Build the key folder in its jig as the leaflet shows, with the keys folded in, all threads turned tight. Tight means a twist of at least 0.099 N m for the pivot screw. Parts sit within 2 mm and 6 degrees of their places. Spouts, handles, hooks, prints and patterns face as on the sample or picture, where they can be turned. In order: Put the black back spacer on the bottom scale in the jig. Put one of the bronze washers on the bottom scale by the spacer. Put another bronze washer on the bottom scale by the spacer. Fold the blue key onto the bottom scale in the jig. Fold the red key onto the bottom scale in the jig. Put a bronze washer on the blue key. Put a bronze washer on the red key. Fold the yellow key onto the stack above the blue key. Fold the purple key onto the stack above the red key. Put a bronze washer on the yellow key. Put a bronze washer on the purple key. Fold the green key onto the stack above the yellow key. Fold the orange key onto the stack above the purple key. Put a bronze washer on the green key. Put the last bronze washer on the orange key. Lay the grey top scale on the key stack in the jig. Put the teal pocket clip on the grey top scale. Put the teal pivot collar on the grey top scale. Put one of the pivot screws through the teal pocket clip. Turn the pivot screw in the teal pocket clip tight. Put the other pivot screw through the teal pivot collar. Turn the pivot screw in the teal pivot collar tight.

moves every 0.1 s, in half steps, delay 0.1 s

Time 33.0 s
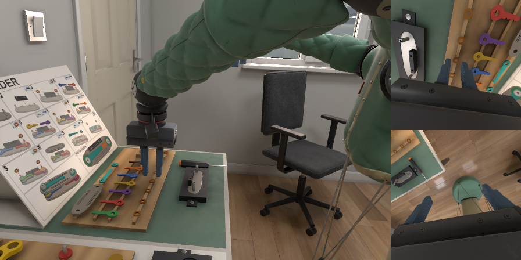C519 R540519482500600500533500594110e574482602 L482582410500600500400500507023e547477313

L503502501
L503508501
L503514501
L503516501
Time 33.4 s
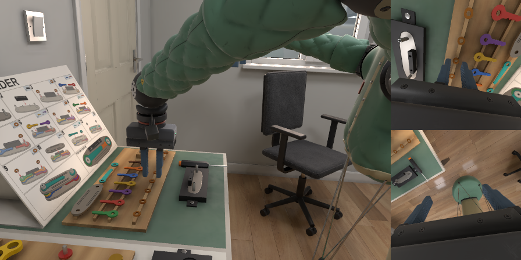C519 R540520482500600500533500594110e574482602 L482583410500600500400500507023e546477313

L503512501
L503506501
L503502501
hold
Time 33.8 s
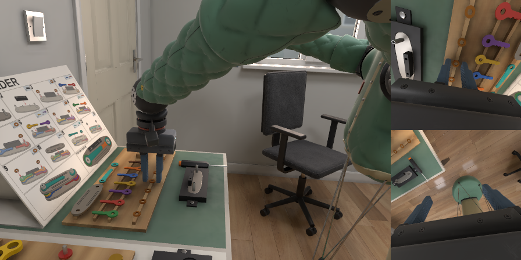C519 R540520482500600500533500594110e574482602 L482586410500600500400500507023e545478314

hold
L503496501500500500477
hold
hold
hold
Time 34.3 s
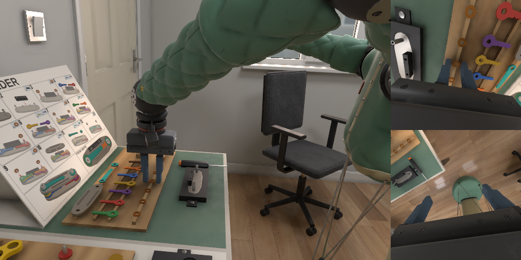C519 R540520482500600500533500594110e574482602 L482586410500600500400500507015e545478314

hold
hold
L503492501
L503482501
L512468498
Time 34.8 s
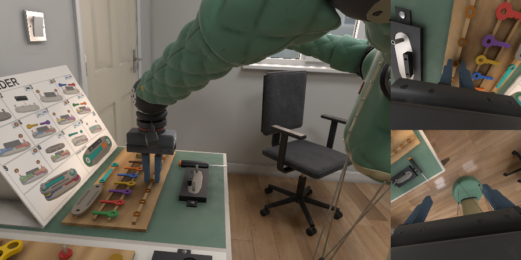C519 R540520482500600500533500594110e574482602 L482585410500600500400500507015e546478314

L531454490
L554454483
L577468475e545524452
L587486472e547540448
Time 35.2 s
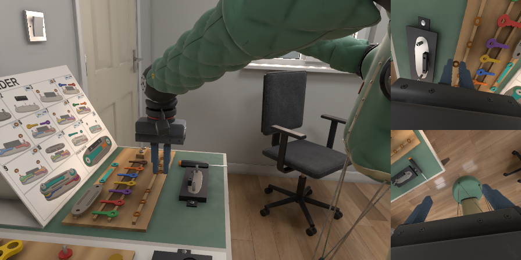C519 R540519482500600500533500594110e574482602 L491578407499600500400499507015e554479305

L592500472
L575508479
L552516486
L528514492
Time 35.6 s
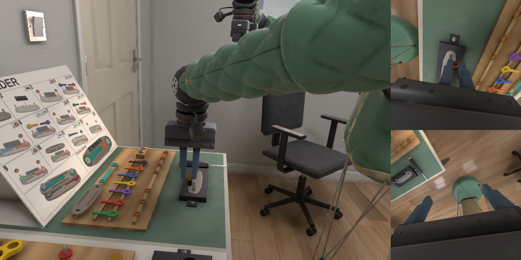C519 R540519482500600500533500594110e574483602 L506579402500600500400500507015e564489295

hold
L504498500
hold
hold
L504498503
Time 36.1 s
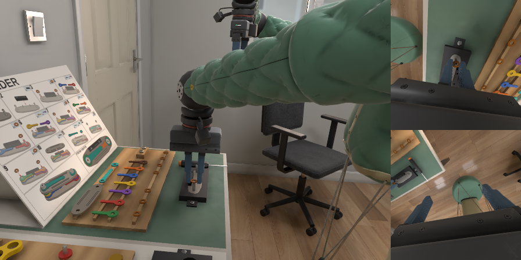C519 R540520482500600500533500594110e574483602 L508581401500600500400500507015e565490294

L503498505
L503500505
hold
L503502501
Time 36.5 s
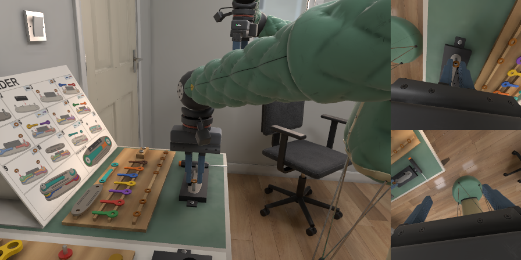C519 R540520482500600500533500594110e574483602 L508581402500600500400500507015e564489295

L502506499
L502508499
L503508501
L503506501
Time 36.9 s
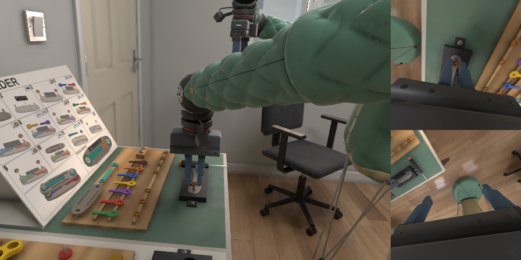C519 R540520482500600500533500594110e574483602 L508583402500600500400500507015e564489295

L503506501
L503508501
L503508501
L503508501
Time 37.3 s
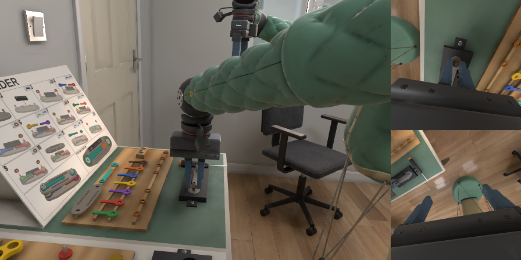C519 R540520482500600500533500594110e574483602 L508585402500600500400500507015e563489296

L503508501
L503504501
hold
L503496501
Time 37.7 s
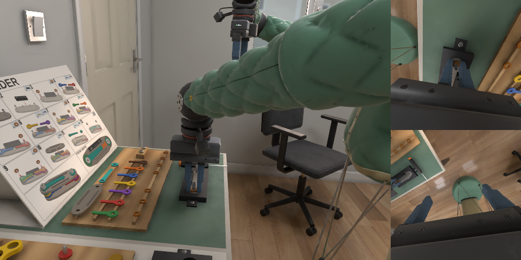C519 R540520482500600500533500594110e574483602 L508587402500600500400500507015e562489296

hold
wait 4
L502496499500500500510
L502496499500500500508
hold
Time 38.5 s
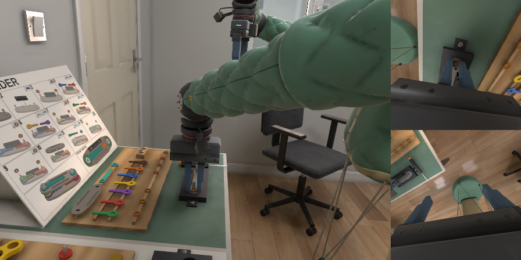C519 R540520482500600500533500594110e574483602 L508587402500600500400500507025e563489296

hold
L503492501
L503484501
L503474501
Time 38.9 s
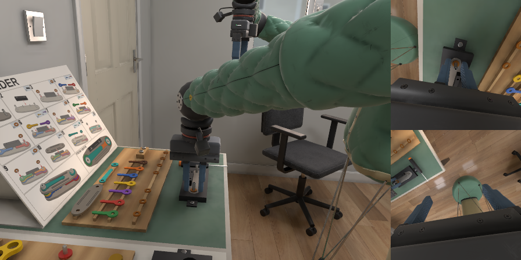C519 R540520482500600500533500594110e574483602 L508586402500600500400500507023e563489296

L503466501
L493464508
L475468522
L453474540
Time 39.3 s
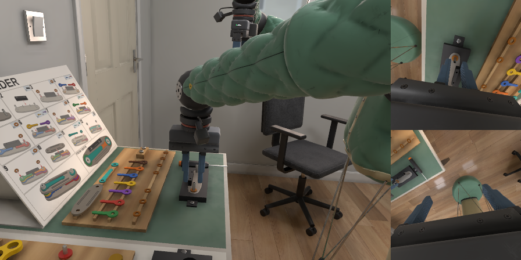C519 R540519482500600500533500594110e574483602 L505579404500600500400500507023e562485298

L431482557e423436581
L421494564e415446592
L419502565e415460597
L433510553
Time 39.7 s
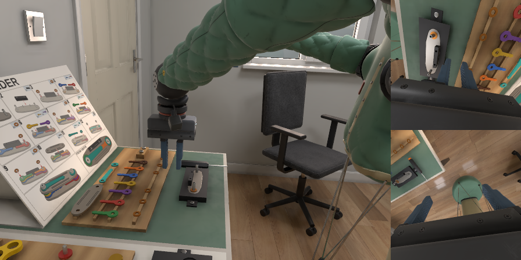C519 R540520482500600500533500594110e574483602 L489578416501600500400501507023e547473315

L454518538
L478516518
L495506507
hold
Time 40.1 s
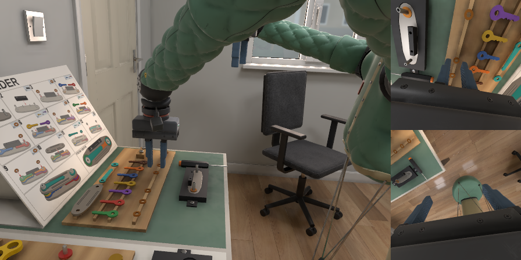C519 R540520482500600500533500594110e574482601 L482582421500600500400500507023e540472322

L503496501
hold
L503500501
L503506501
